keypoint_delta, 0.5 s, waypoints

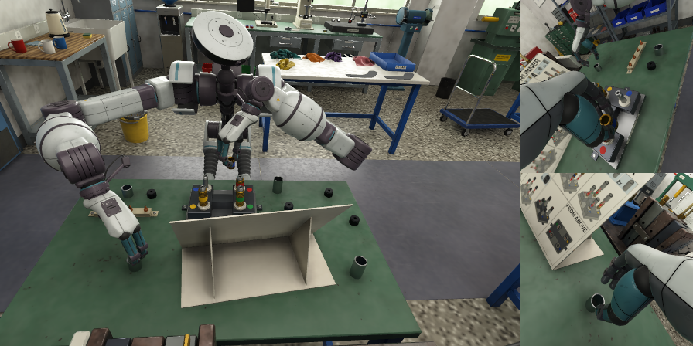R -305 635 510, 0 100 1, 69 0 -72, 44, tips 22 26 153, 34 90 154, 9 90 154. L -65 559 855, 0 100 1, 59 -1 81, 18, tips 21 -39 153, 34 -78 154, 9 -78 154. Base. Camera 717, 4 58 81, 100 -6 0

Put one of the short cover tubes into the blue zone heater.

R500503501496501503502501496t500500500i500500500m500499500 L418493459491501485509500510t501485496i499507498m500508497 B500500500
